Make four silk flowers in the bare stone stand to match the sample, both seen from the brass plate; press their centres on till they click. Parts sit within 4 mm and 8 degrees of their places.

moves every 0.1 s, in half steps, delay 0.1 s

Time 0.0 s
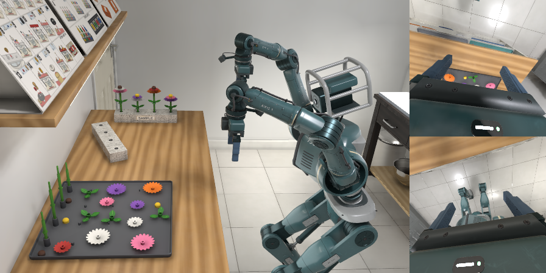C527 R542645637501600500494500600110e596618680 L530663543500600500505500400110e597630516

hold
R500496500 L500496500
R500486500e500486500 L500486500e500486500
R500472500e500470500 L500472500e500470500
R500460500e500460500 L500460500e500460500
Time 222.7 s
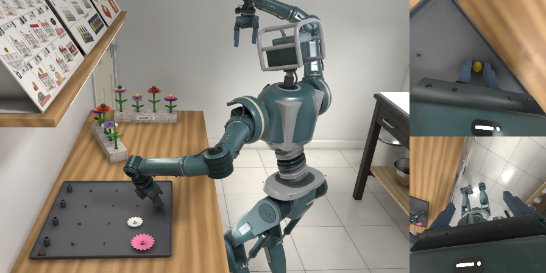C527 R551611708500600499575500566110e619583692 L465725549534590528564500423026e516655510

L500500500500500500473
hold
hold
hold
L500490500e500504500
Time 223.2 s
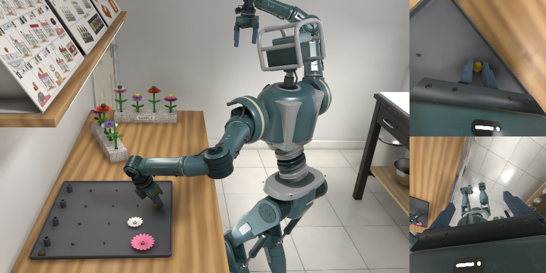C527 R551611708500600499575500566110e619583692 L465725549534590528564500423021e516655510

L500474500e504502498
L499466507500498500500e502498499
L495468519500494500500e498500501
L487470542502486499500
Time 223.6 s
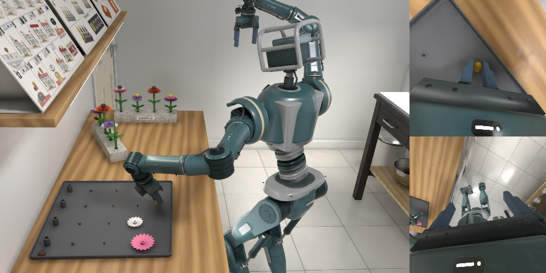C527 R551611708500600499575500566110e619583692 L465720549533590528565500424021e517655510

L479468569502474499500
L474466587500468500500
L473468596500466500500e470500511
Re500498500 L471470597500464500500e465504515
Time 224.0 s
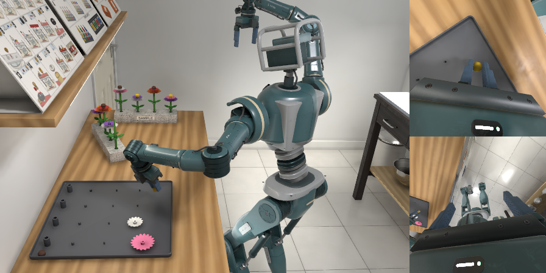C527 R551611708500600499575500566110e619583692 L461713562529590533576500435021e513655511

L470470599500462500500e458504520
L469470598501464502500
L469472598501464502500
L469472598502464499500
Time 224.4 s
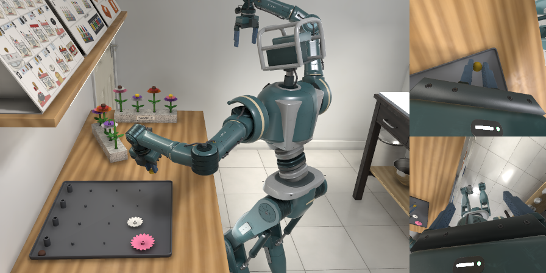C527 R551611708500600499575500566110e619582692 L455707583519590539591499458021e504655515

L469472598502462499500
L469472596500462500500
L469472596501464502500e445500545
L467472596501464502500
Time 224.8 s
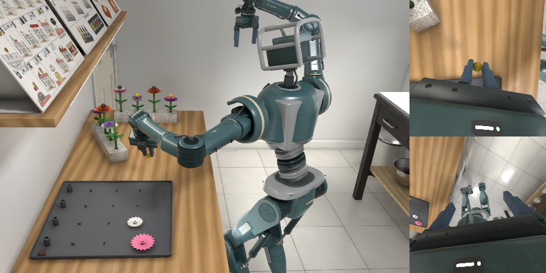C527 R551611708500600499575500566110e619582692 L449701604508590543599499484021e493653522

L466472595500464500500
L466474595500464500500
L465476593501464502500
L459476589501462502500
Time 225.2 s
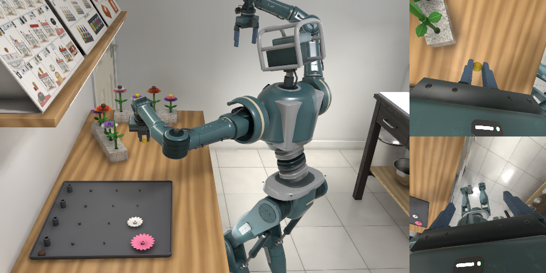C527 R551610708500600499575500566110e619582692 L442695625496590543600499510021e480652535

L453478579502462499500
L444478569502464499500
L438482559501464502500e470484569
L430484549501464502500
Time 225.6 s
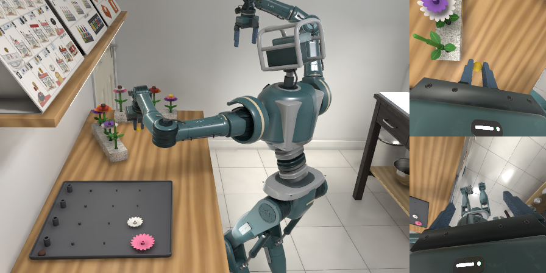C527 R551611708500600499575500566110e619582692 L432690642485590541593499536021e470651551

L421484540501464502500
L417488531500464500500
L413490521498464501500
L420492512499468503500
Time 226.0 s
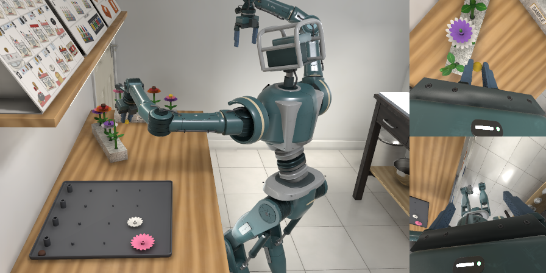C527 R551611708500600499575500566110e619583692 L416687652475590535580499560021e465648566

L435494506501476502500
L459498500501486502500
L482500499500494500500
hold
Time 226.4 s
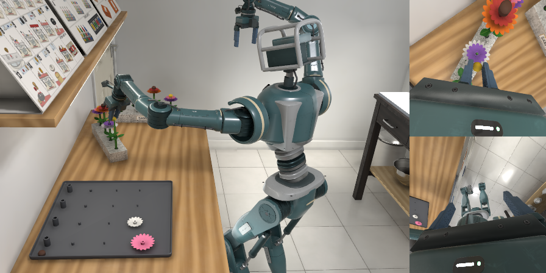C527 R551611708500600499575500566110e619583692 L402686654468590530568499573021e463646577

hold
hold
L489500509
L475502519
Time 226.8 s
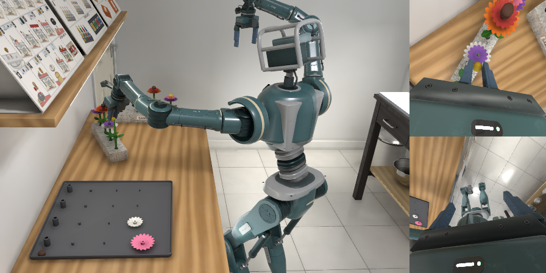C527 R551611708500600499575500566110e619583692 L402686654468590530568499574021e463646577

L475506523
L480510519
L487512510
L494516502
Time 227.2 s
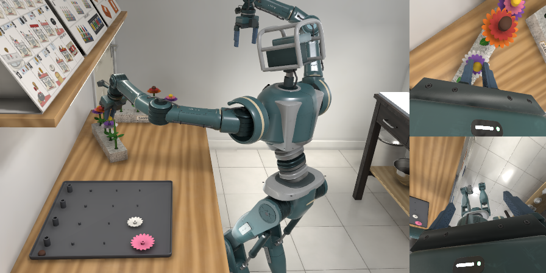C527 R551611708500600499575500566110e619583692 L397687659469590530568499573021e463647585

L498518501
L500520500
L500520500
L500520500
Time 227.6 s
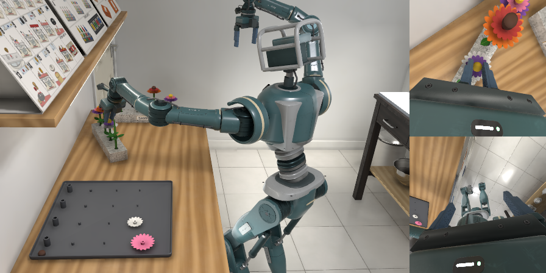C527 R551611708500600499575500566110e619583692 L396691659468590530568499574021e463648585

L501526497
L499532498497500499500
L497532497
L498530496
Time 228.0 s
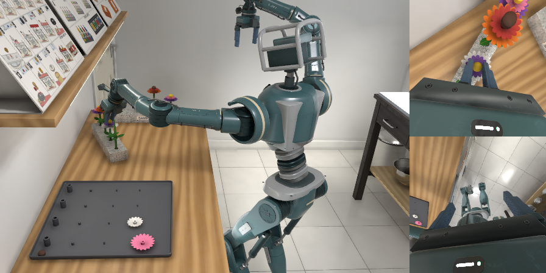C527 R551610708500600499575501566110e619583692 L397691659467589531568500573021e463649584

L498520496
L498506496
L497494499
L499484498
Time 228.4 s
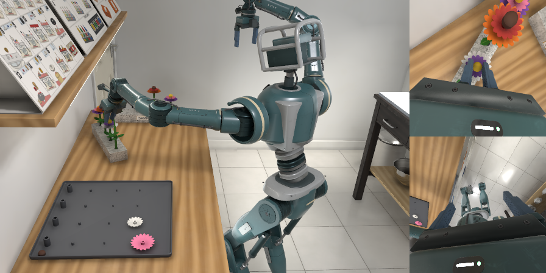C527 R551611708500600499575500566110e619583692 L397691659468590530568500573021e463649585

L500482500
hold
hold
hold
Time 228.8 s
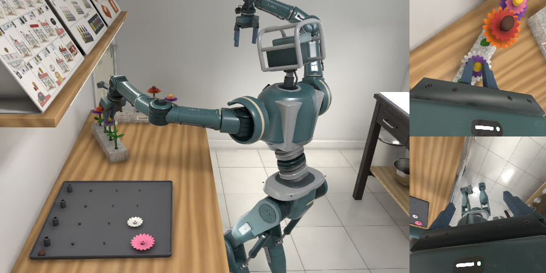C527 R551610708500600499575500566110e619583692 L396689659468590530568500574021e463648585

L500506500
L500510500
L500512500
L500510500
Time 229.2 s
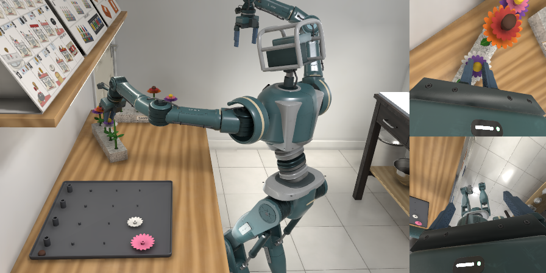C527 R551611708500600499575500566110e619583692 L396690659468590530568500573021e463648585

L500506500
L500502500500500500510
hold
hold
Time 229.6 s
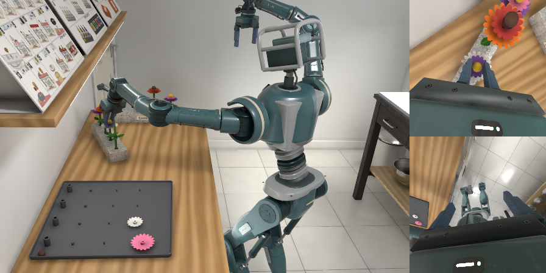C527 R551611708500600499575500566110e619583692 L396691659468590530568500574029e463648585

hold
L502498499
L505486496
L506470489500496500500
L510456472500488500500
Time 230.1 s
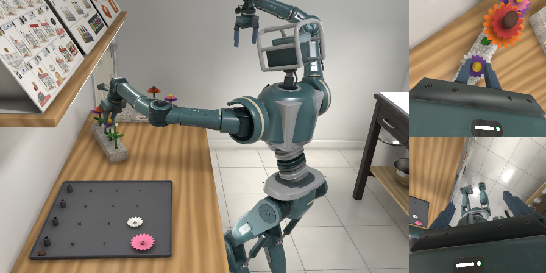C527 R551611708500600499575500566110e619583692 L397690658468590530568500573031e463648585

L514450457500478500500
L515444444501470502500
L518444436501466502500
L518450429500464500500
